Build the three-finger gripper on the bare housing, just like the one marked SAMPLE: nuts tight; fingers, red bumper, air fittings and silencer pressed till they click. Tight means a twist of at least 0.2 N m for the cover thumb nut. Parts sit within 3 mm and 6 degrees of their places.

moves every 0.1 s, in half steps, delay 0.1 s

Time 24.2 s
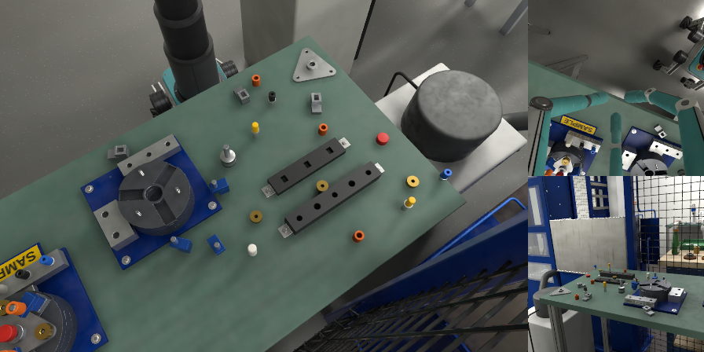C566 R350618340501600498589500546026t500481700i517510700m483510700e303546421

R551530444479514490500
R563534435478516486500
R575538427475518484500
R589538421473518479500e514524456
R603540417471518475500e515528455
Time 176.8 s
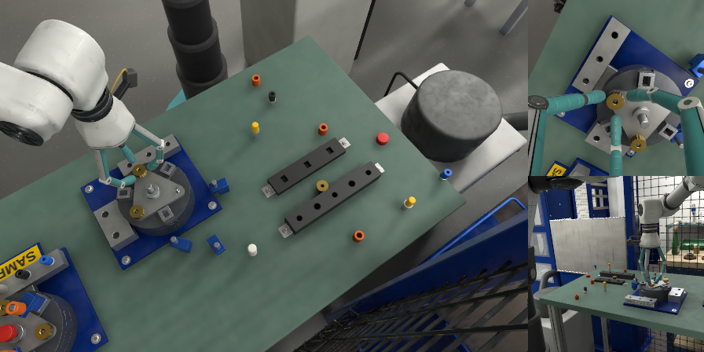C566 R439662326500600500568500426032t500477699i519511700m480511699e358554341

R500508503500462500500
hold
hold
Rt500504500i495497500m504498500
hold
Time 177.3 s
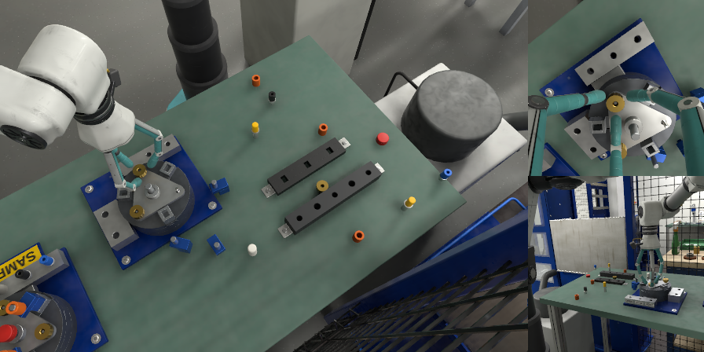C566 R439663326500600500587500451032t500477699i519511700m480511699e359554340

Rt500504500m504498500
Ri497498499m503498499
Rt500505498i492495497m507496497
Rt500506498i491495497m508496497
Rt500507498i491495497m508495498
hold
Ri491494496m508495497
Rm509495497
Rt500507498i490494496
hold
R500498503500508500500
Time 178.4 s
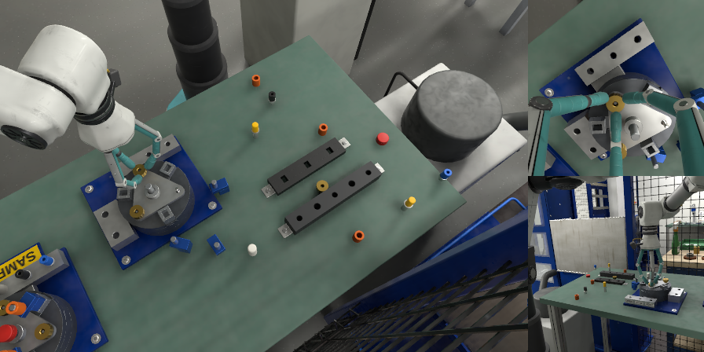C566 R439663326500600500587500450021t500482699i514508699m486508699e359554340

R500498503500546500500i490493496m510495496
R500498503500590500500t500508497i489493496e499504502
R502498504500626500500m509494496
R502496504500642500500i488494496m509493497e493508505
R502496504500648500500
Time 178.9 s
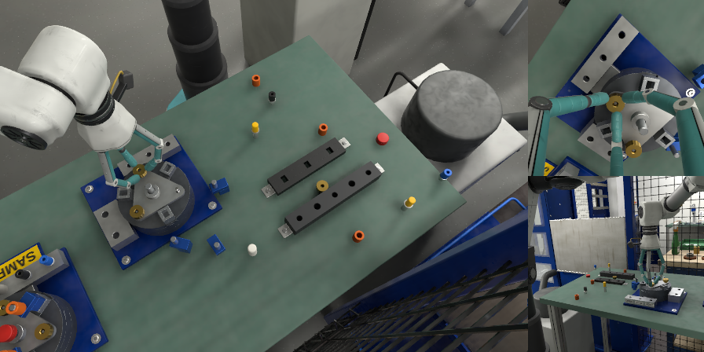C566 R439664326500600500563500422021t500482698i514507699m486509699e359554340

R500496503500650500500t500509498i487494496m511491496e493512505
R500498503500650500500
R500498503500652500500i487493495
R502496504500652500500
R502498504500650500500
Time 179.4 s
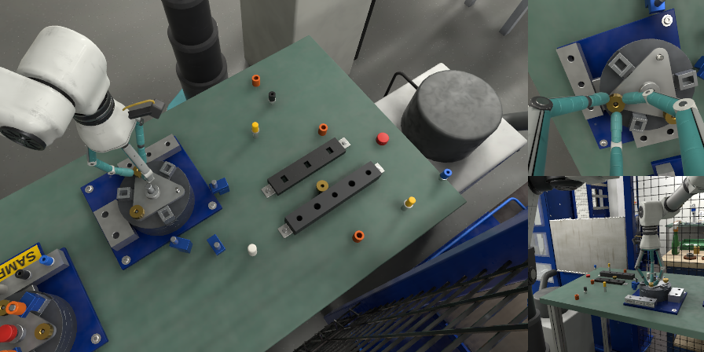C566 R439664326500600500467500406020t500483698i514508699m486509699e358556341

R502498504499650502500
R502498504499650502500
R502496504499650502500
R502496504500650500500
R502496504500650500500
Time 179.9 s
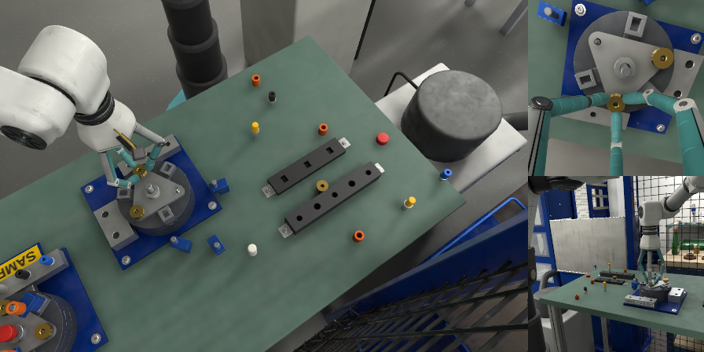C566 R439664326500600500402500480020t500483698i514509699m486509699e359555341

R502498504500652500500
R503498503500652500500
R503498503499652502500
R503496503499650502500
R503496503499650502500
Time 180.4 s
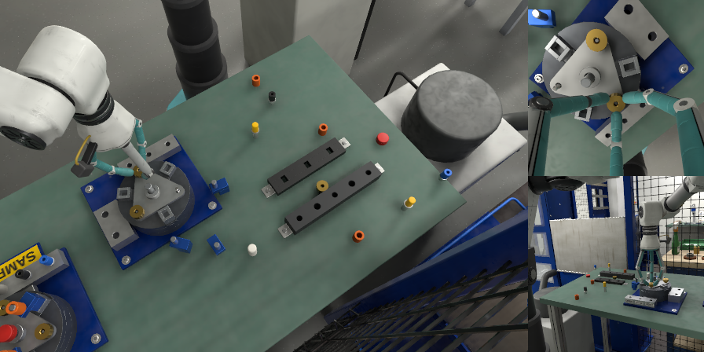C566 R439664326500600500433500574020t500483699i515508699m486509699e359555340

R503496503500650500500
R502498501500650500500
R502498501500650500500
R502498501499650502500
R502498501499652502500
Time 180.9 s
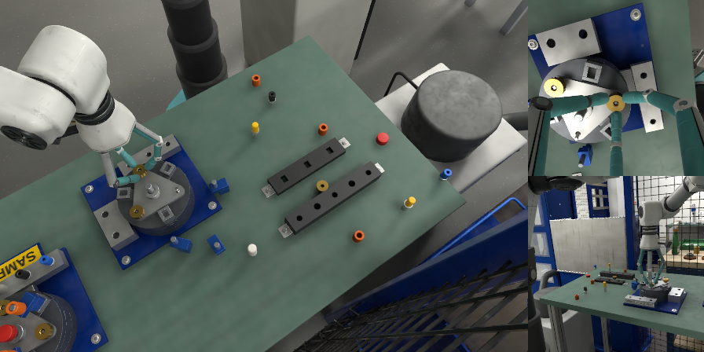C566 R439664326500600500529500596020t500483699i515508699m487509699e359554340

R502496501499652502500
R500496503500652500500
R500496503500642500500t500506498i489495496m507493497
R500496503500604500500t500502499i496498499m502498499
R500496503500560500500t500499500i501500500m500501500
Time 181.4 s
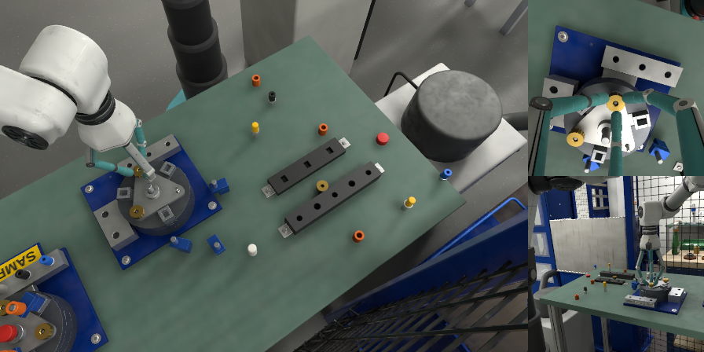C566 R439663326500600500597500525020t500483699i514508699m486509699e359554340

Rt500499500i501501500m499501500
Rt500499500i502501500m499501500
Rt500498500i502502500m498501500
Rt500498500m498501500
Ri502502500m497501500
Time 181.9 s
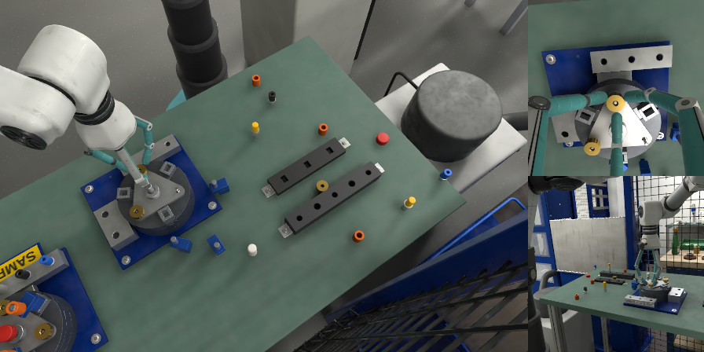C566 R439663326500600500600500499026t500480699i517509699m484511699e359553340

Rt500499500i502501500
Rm498500500
R500496503500498500500t500499500
R502490501500484500500
R502486501500464500500
R502486504500428500500
R502492504500394500500
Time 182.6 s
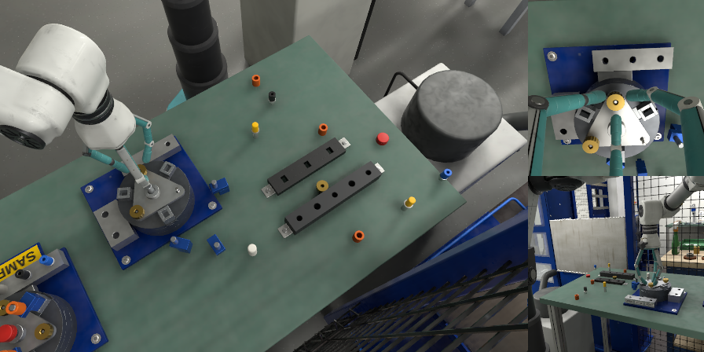C566 R439662326500600500600500506031t500478699i519511699m481511699e359553340

R500496503500372500500t500500501
R500498503500360500500
R500498503498358499500i500501500
R500498503498356499500e483534514
R500496503500356500500
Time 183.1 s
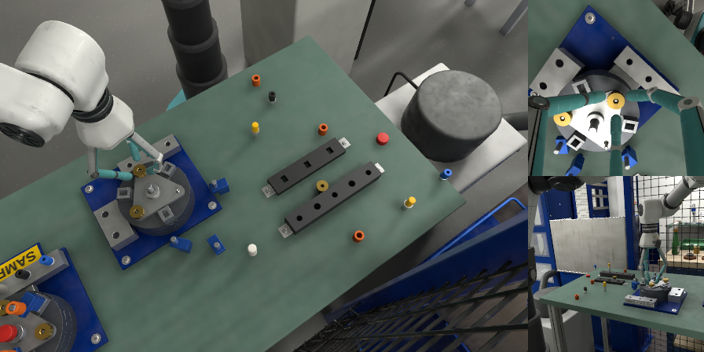C566 R439662326500600500564500577031t500478700i519511699m481511699e360551340

R500496503500354500500
R500498503500352500500
R502498501500354500500
R503498503500354500500
R500498503500356500500
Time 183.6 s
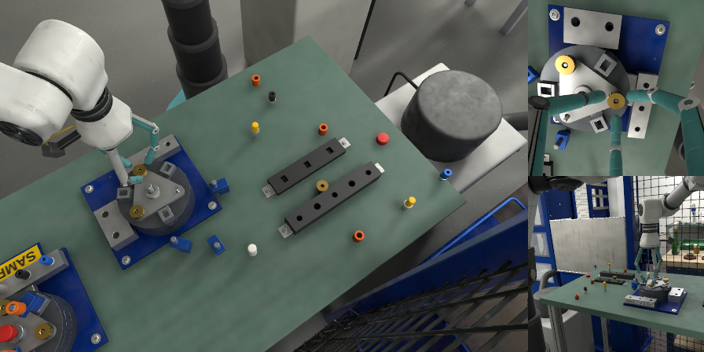C566 R439662326500600500471500596031t500478700i519512700m481511699e359554341

R500498503500356500500
R500498503500356500500
R500498503500356500500
R500498503500356500500e484534513
R500498503501356498500
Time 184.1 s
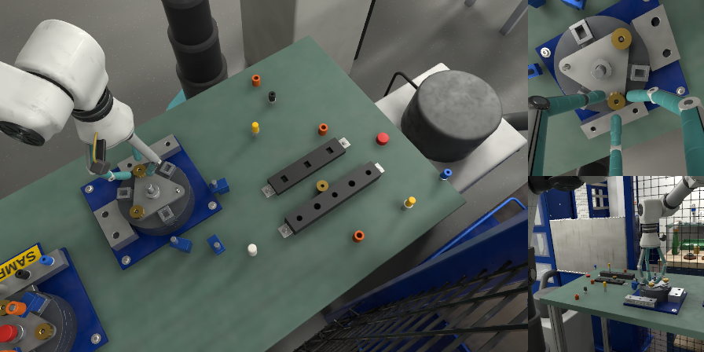C566 R439662326500600500404500528031t500478700i519512700m481511699e360551340

R502498504501354498500
R500498503501350498500
R502498504500354500500
R502498501500354500500
R500498503500356500500
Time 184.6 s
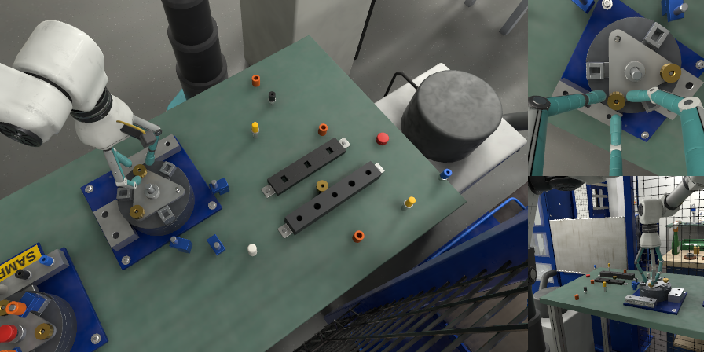C566 R439662326500600500424500435031t500478700i519512700m481511699e359553341

R500498503500356500500
R500498503500356500500
R502496504500356500500
R500498503500360500500e485530511
R502504501500384500500
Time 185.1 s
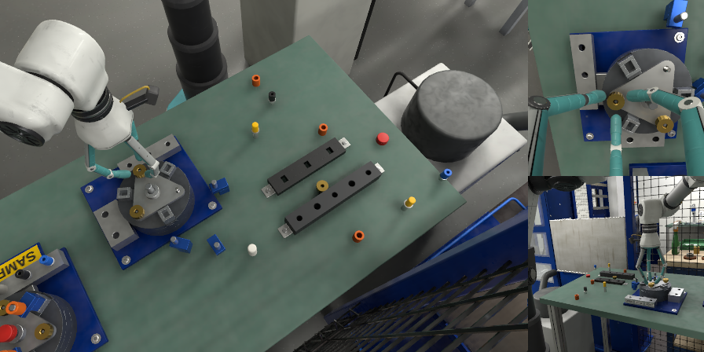C566 R439662326500600500512500401031t500478700i519512700m481511699e360550339

R502510501500412500500
R500512503500444500500
hold
hold
Rt500504500i498498500m501499501
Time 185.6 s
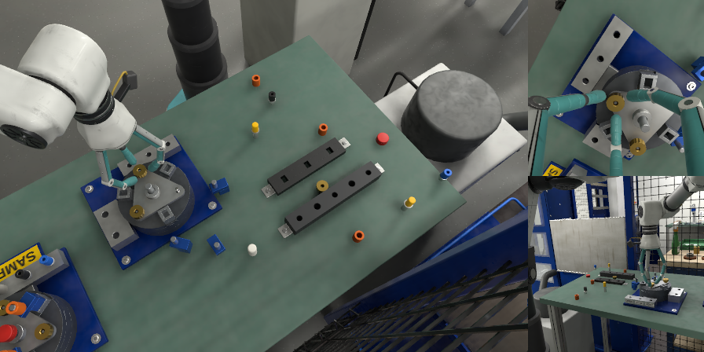C566 R439663326500600500565500424031t500478700i519512700m481511699e359554340

Rt500506500i496497500m503498501
Ri496497500m504498500
Rt500503499i497499499m503498499
Rt500506497i494496497m507496497
Rt500510496i489494495m512493495
Rt500511496i488493496m513493495
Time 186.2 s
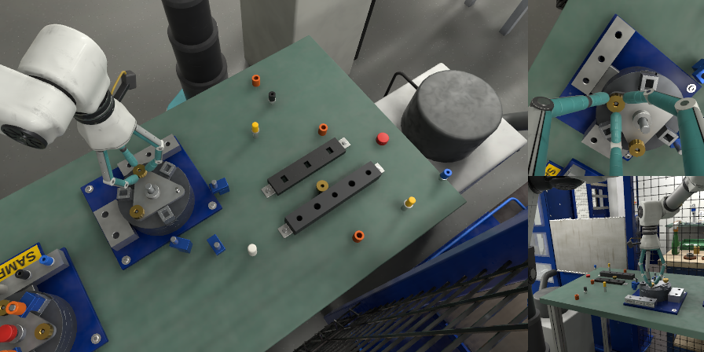C566 R439663326500600500565500424020t500484699i514508698m485509699e359554340

Rm512493496
Rt500510497i490494497
Rt500507498i493496498m508494497
Rt500505499i495497499m506495498
R502498501500524500500e495508503
R502498501500566500500
R502498501500608500500
R500500503500634500500e495508503
R502500504500644500500
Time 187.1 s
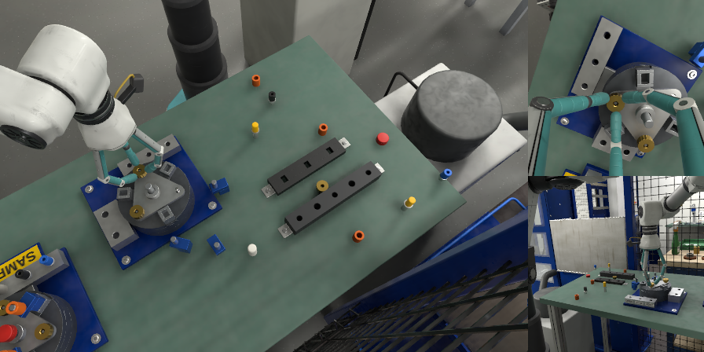C566 R439663326500600500543500410021t500483699i515508699m485509699e359555340

R502498504500648500500
R502498504500650500500t500507498i493497497m507494497
R502498501500650500500t500508498i491496497m509493497
R502498501500650500500
R500498503499648502500
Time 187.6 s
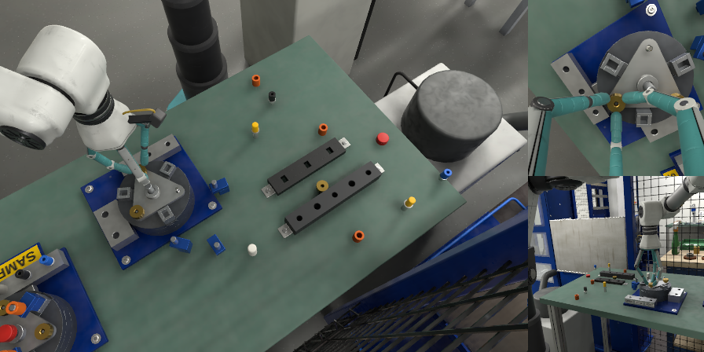C566 R439663326500600500447501415020t500484699i514508699m485509699e359555341

R500500503499648502500t500504499i494497498m506494498
R500500503499648502500
R500500503500650500500
R500500503500650500500
R500500503500650500500
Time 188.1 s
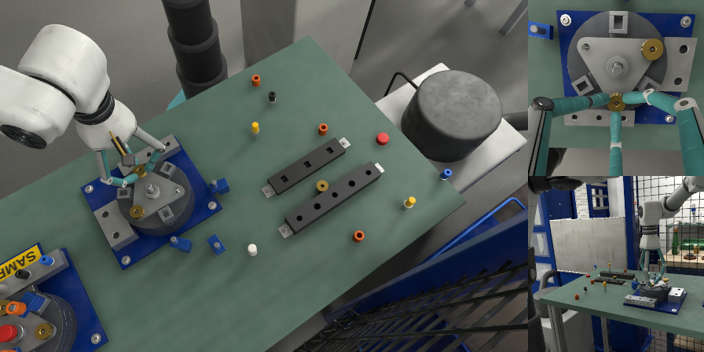C566 R439663326500600500400500501020t500484699i514508699m485509699e359555340

R500500503500648500500
R502498504499648502500
R502498504499648502500
R502498504500626500500t500502499i496499499m503498499
R500498503500582500500t500500499i500501500m500501500
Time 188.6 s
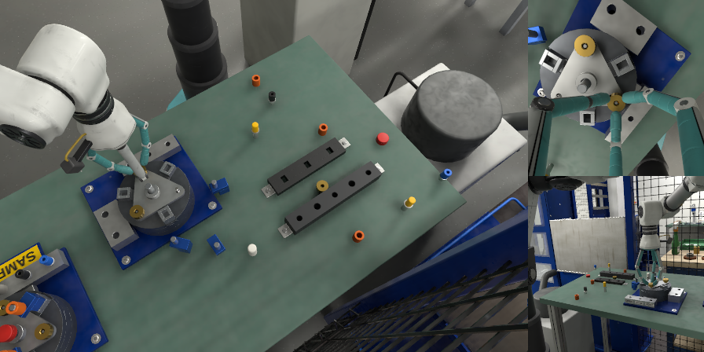C566 R439663326500600500448500586019t500484699i515507699m486508699e359554340

Rt500499500i501501500m498501500
Rt500498500i501502500m497501500
Rt500497500i502502500m497501500
Rt500497500i502502500m497502500e483550517
Rt500497500
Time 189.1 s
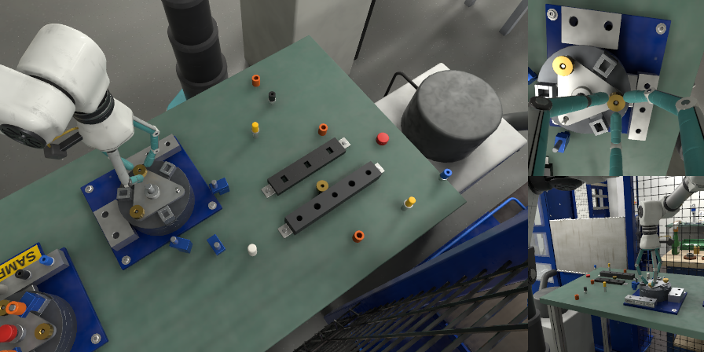C566 R439663326500600500482500598026t500481699i517509699m483510699e359554340

Ri501501500m498501500
Rt500498501i501501501
Rm499500501
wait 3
R500504503
R500510503t500503500i497499500m503498500
R500512503t500505500i495497500m505497500
Rt500505500m505497500
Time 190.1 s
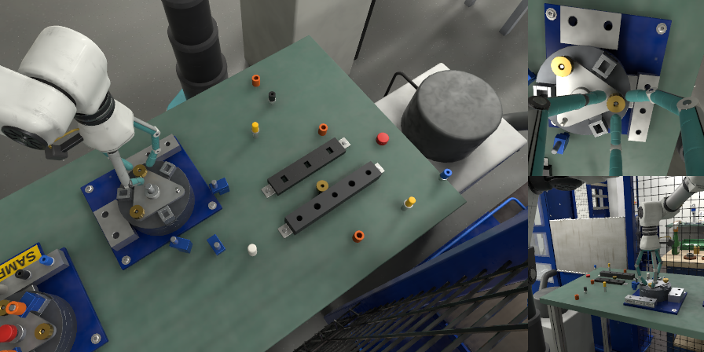C566 R439664326500600500482500598028t500479700i518510700m482510700e359554340

Rt500501500i499499500m502499500
Rt500513495i484491493m516491493
Rt500524490i469482485m530483485
Rt500529488i463479481m536479481
Rt500530487i461477479m538478479
R500496503500502500500t500530487i460476478m539477479
R500496503500504500500m539477478
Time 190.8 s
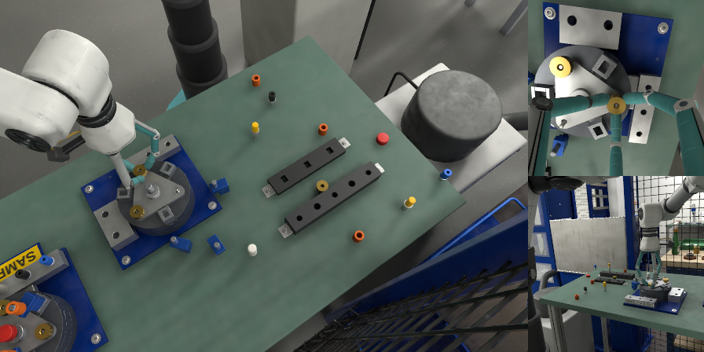C566 R439665326500600500482500598018t500485698i514509699m487508699e360554340

R500496503500508500500t500530487
R500496503500512500500
R500496503500514500500
R500496503500514500500
R500496503500514500500
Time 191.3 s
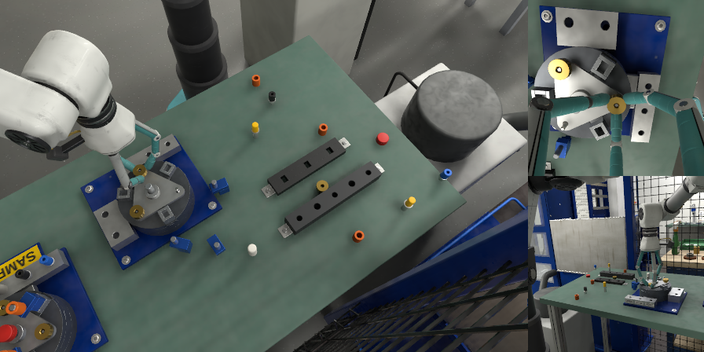C566 R439665326500600500487500599018t500485698i514509699m487508699e360554339

R500496503498514499500
R500496503497514500500
R500496503497514500500
R500496503500512500500
R500496503500512500500i459475477
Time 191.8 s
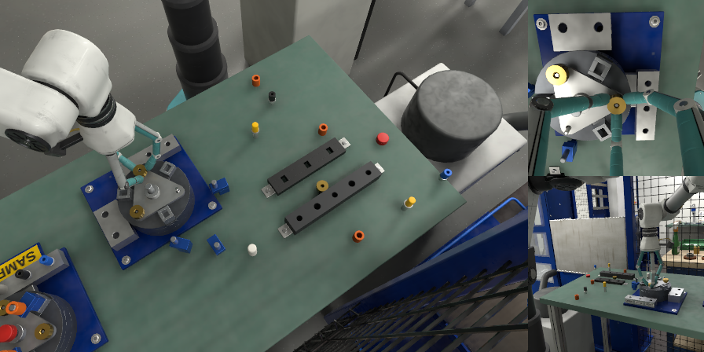C566 R439665326500600500496500600018t500485698i514509699m487508699e360554339

R500496503500514500500
R500496503500514500500
R500496503500514500500
R500496503500514500500
R500496503500514500500
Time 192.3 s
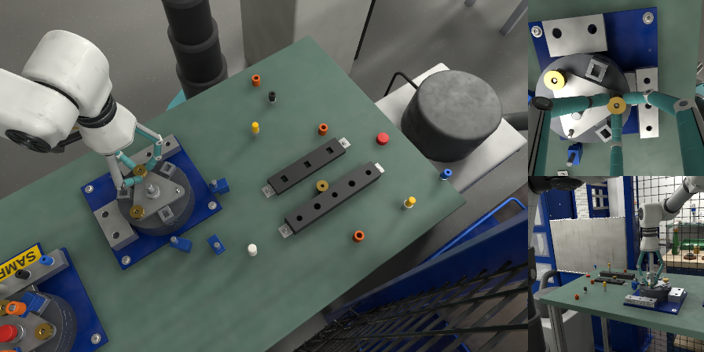C566 R439665326500600500505500600018t500485698i514508699m487509698e360554339

R500496503500514500500
R500496503500512500500
R500496503499512502500i459476477m538475479
R499496504499514502500
R499496504498514499500
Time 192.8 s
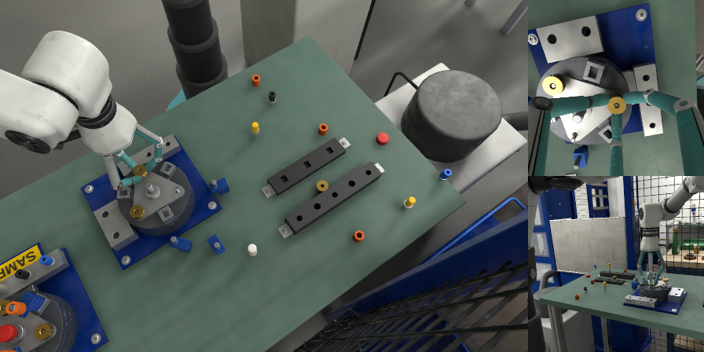C566 R439665326500600500514500599018t500485698i514508699m488509699e360554339

R499496504498514499500
R499496504500514500500e492506506
R500496503500514500500
R500496503500514500500
R500496503500514500500
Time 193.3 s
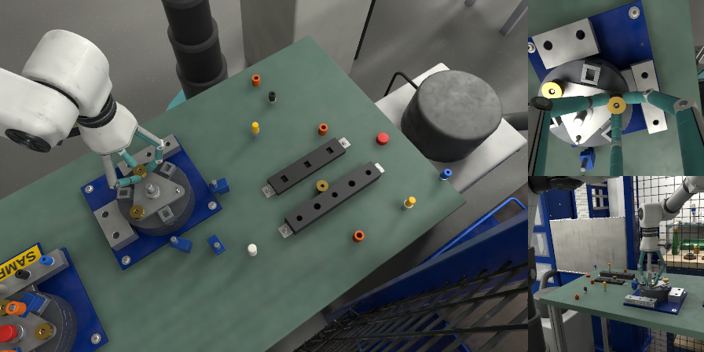C566 R439665326500600500523500597018t500485698i515508699m488508699e360555340

R500496503500514500500t500530488i458477477m537475479
R500496503500514500500
R499496504499514502500
R499496504499514502500
R499496504499512502500
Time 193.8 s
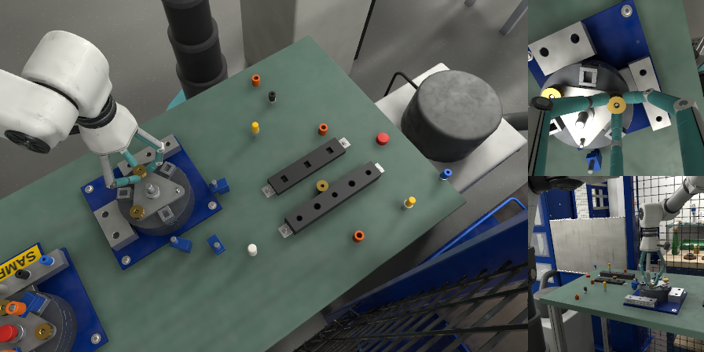C566 R439665326500600500532500595018t500485698i515508699m488508699e359555340

R500496503500512500500
R499496504500514500500i457478476m536474478
R499496504500514500500
R499496504500514500500
R500496503500514500500
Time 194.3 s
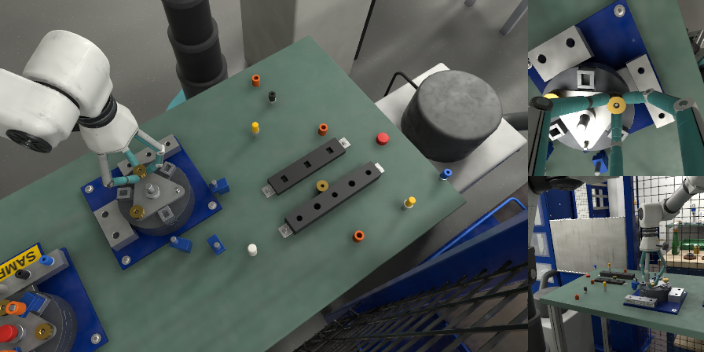C566 R439665326500600500541500591018t500484698i514508699m488508698e360555340

R500496503500514500500
R500496503498514499500
R499496504498514499500
R499496504500514500500
hold
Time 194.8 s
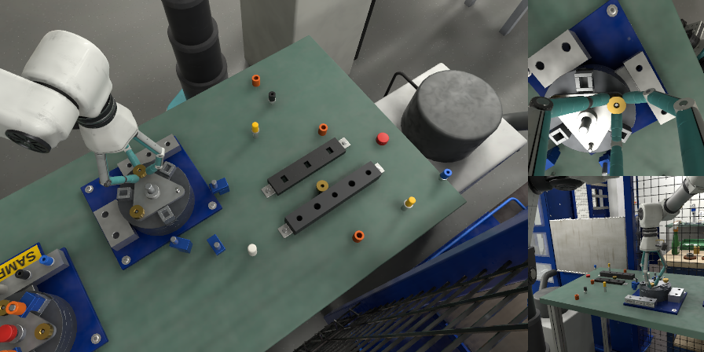C566 R439665326500600500549500587018t500484698i515508699m488508698e359555340

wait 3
Rt501530488i458479477m537473478
hold
hold
R500494503
hold
Rt501530488i458480477m537472478
hold
hold
R502494504498506499500
R502494504498510499500
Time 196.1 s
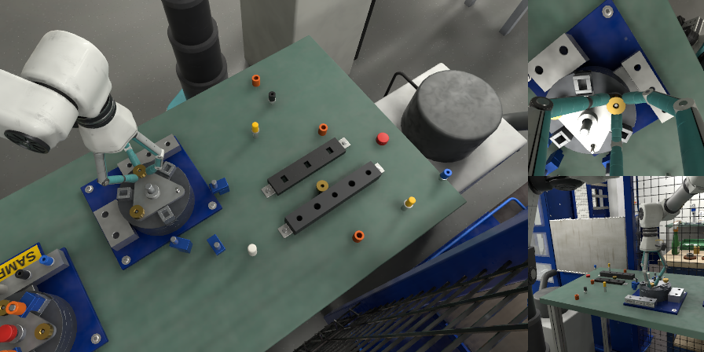C566 R439665326500600500552500585018t500484698i514508699m487509699e359555340

R500494503499512502500
R500494503499512502500t501530488i457480477m536471478
R500496503500512500500
R500494503500514500500
R500494503500514500500t501530488i456482477m535470478
